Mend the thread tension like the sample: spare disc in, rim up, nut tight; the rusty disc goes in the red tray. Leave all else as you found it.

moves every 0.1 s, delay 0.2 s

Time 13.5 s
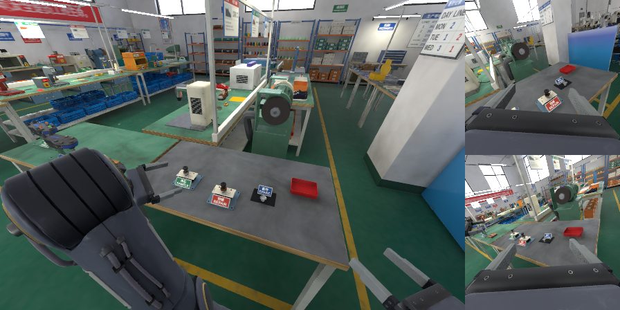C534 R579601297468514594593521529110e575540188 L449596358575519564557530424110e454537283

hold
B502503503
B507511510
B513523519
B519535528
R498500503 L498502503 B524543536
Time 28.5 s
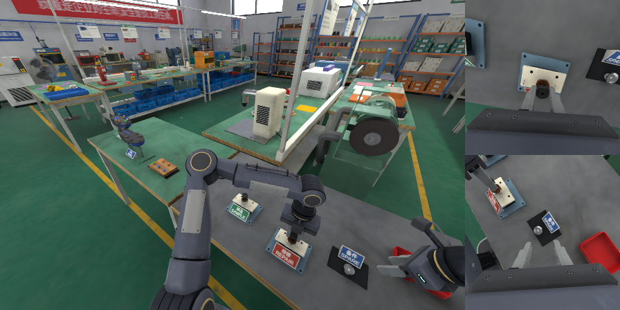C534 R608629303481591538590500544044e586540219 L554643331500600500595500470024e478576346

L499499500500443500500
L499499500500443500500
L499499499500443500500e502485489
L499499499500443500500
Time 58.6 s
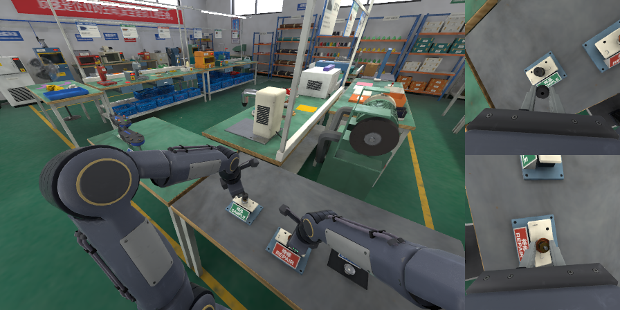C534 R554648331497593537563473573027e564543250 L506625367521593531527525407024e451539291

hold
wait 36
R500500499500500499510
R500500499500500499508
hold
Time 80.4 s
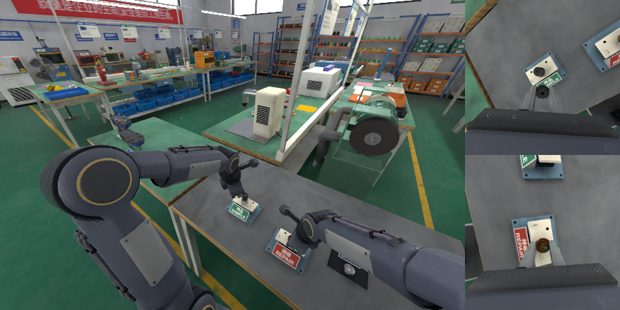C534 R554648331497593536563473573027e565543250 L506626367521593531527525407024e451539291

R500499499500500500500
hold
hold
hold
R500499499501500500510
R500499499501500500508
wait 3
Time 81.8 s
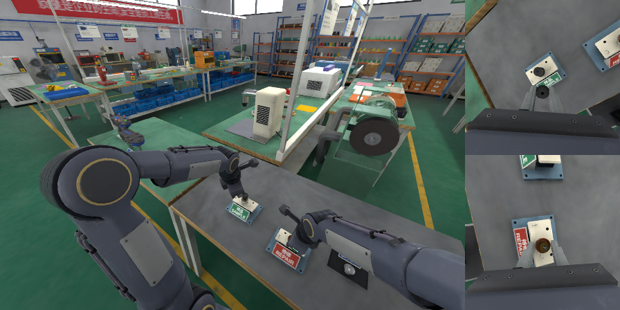C534 R554648332497593537563473573034e565543250 L506626367521593531527525407024e451539291

R500497499496496511500
R500496500495495514500
R500496500494495515500
R500496499495496513500
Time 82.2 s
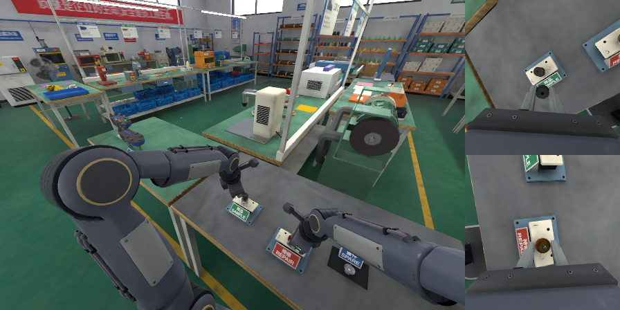C534 R554647332484594532562484577031e576546251 L506626367521593531527525407024e451539291

R500496499497498509500
R499497499499499505500
hold
R500500499
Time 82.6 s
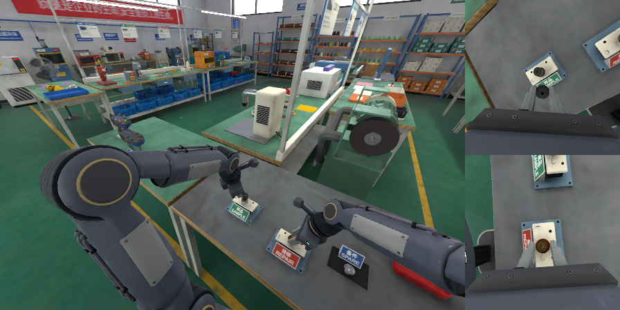C534 R554646332468592525560499580031e583549252 L506626367521593531527525407024e451539291

R501500499500500500480
hold
hold
hold
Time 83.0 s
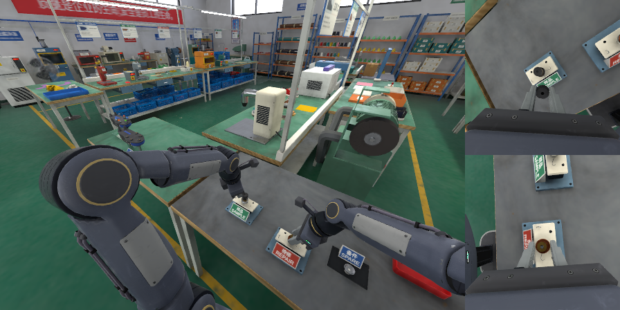C534 R554646332467591524560500580031e584549253 L506626367521593531527525407024e451539291

hold
hold
hold
R500497499500500500492
R500492499
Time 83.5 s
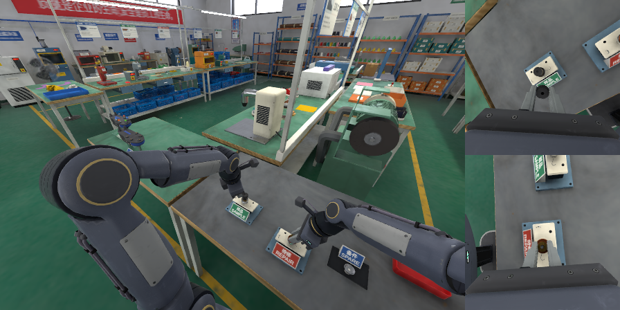C534 R554646332467591524560500580018e584549253 L506626367521593531527525407024e451539291

R500485499
R500480498
R500480499
R500484499
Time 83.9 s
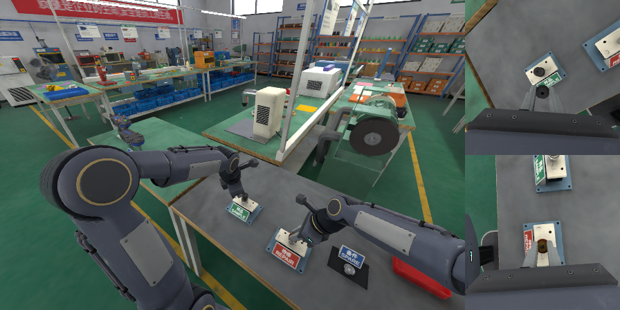C534 R554641332467591524560500580018e583548250 L506626367521593531527525407024e451539291

R500490499
hold
hold
hold
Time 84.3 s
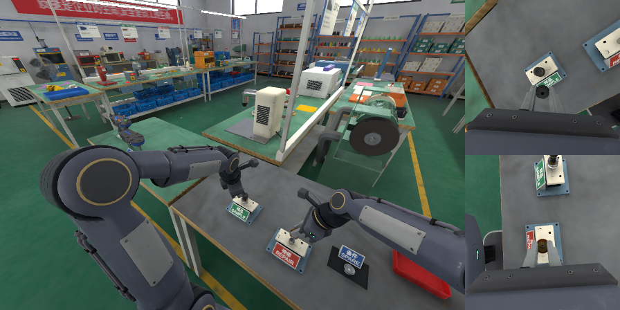C534 R554636332467591524560500580018e582547248 L506626367521593531527525407024e451539291

R500501499
R500503499
R500505499
R500505499
R500505498
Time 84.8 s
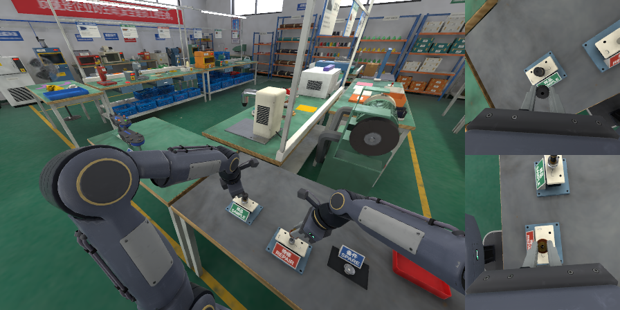C534 R554638332467591524560500580018e583547249 L506626367521593531527525407024e451539291

R500505498
R500505499
R500505500
R500505499
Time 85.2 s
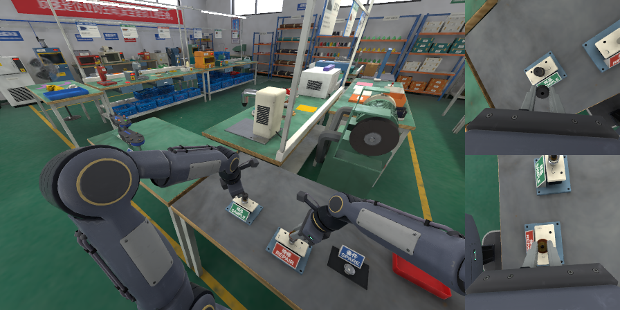C534 R554640332467591524560500580018e583548250 L506626367521593531527525407024e451539291

R500505499
R500505499
R500505499
R500505499
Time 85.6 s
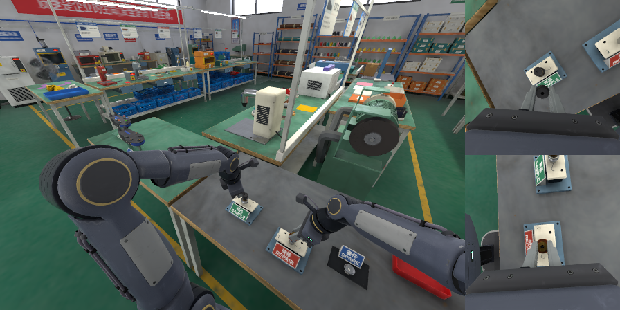C534 R554643332467591524560500580018e583548251 L506626367521593531527525407024e451539291

R500505498
R500505498
R500504499
hold
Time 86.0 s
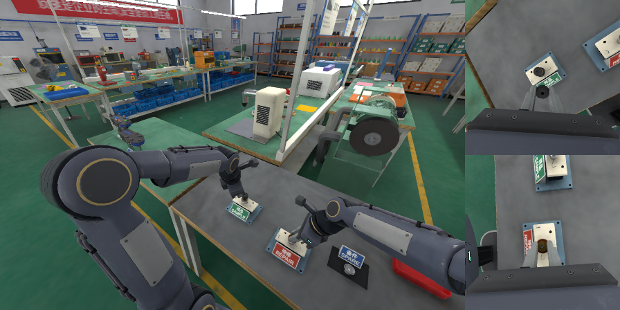C534 R554645332467591524560500580018e583549252 L506626367521593531527525407024e451539291

R500500499
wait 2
L504501496499501499500
L510503492498503498500
L520508485496508496500
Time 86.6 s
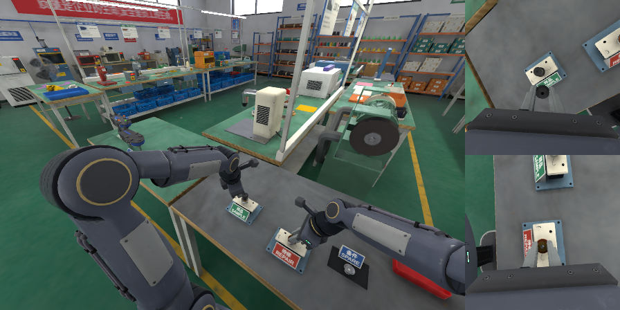C534 R554646332467591524560500580018e583549253 L507626367521593531527525407024e451539291

L529512479494513494500
L534514475492517491500
L536514474490520487500
L534514476490521485500
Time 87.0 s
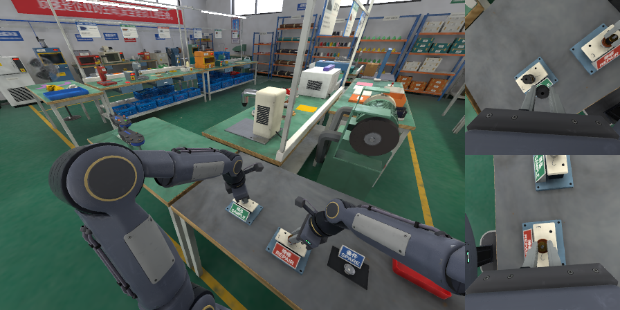C534 R554646332467591524560500580018e583549253 L516630360531593521515517403024e454539296

L533514477490521484500
L532513477491520483500
L534514475491520482500
L536514474493519482500
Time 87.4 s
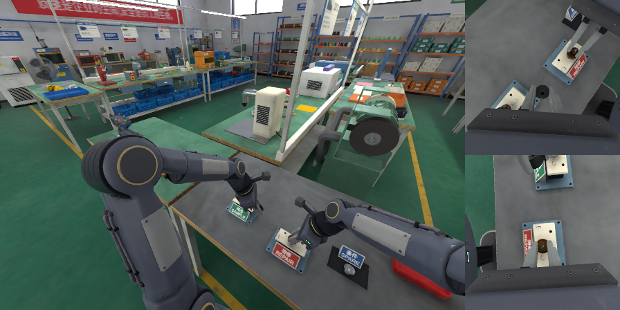C534 R554646332467591524560500580018e583549253 L530636351553585495487502401024e457543307

L536514475495516484500
L529513479497512488500
L521511485498507493500
L513508490
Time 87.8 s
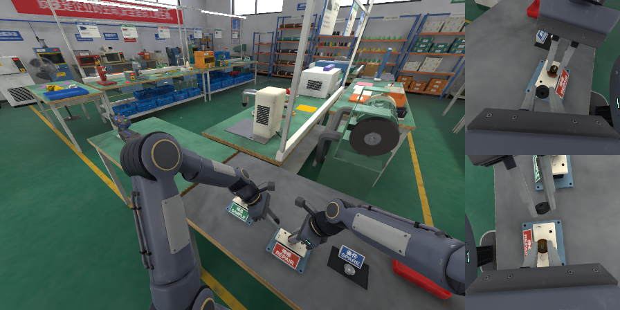C534 R554646332467591524560500580018e583549252 L545643341567569472462499407024e461551322

L509507493
L506506496
L504504497
L502502498
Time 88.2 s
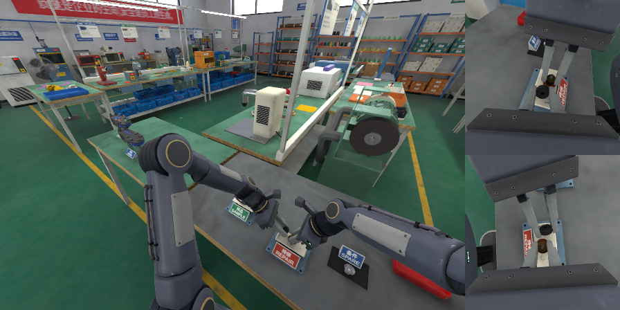C534 R554646332467591524560500580018e583549252 L551647337569565468459500409024e463553326

hold
hold
hold
R500498499
R500496499
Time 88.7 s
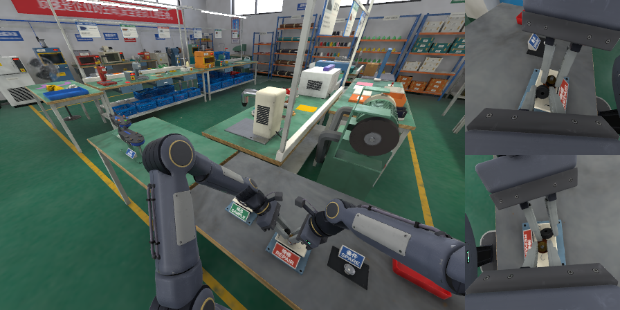C534 R554646332467591524560500580018e583549252 L552648337569566469459500409024e464554327

R500494499
R500493499
R500493499
R500493499
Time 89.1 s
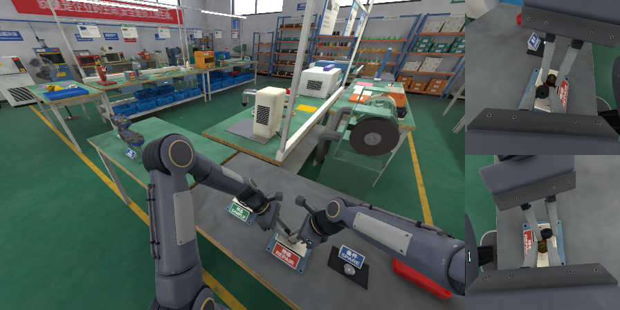C534 R554644332467591524560500580018e583549252 L552648337569566469459500409024e464554327

R500493499
R500493499
R500494499
R500494499
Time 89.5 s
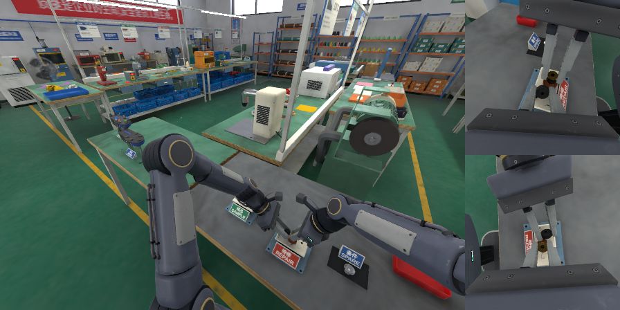C534 R554641332467591524560500580018e583548250 L552648337569566469459500409024e464554327

R500493499
R500493499
R500493499
R500494499
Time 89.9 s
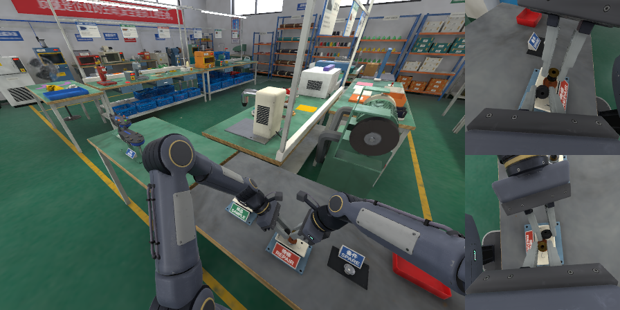C534 R554639332467591524560500580018e582547249 L552648337569566469459500409024e464554327

R499494499
R499494499
hold
R500498499
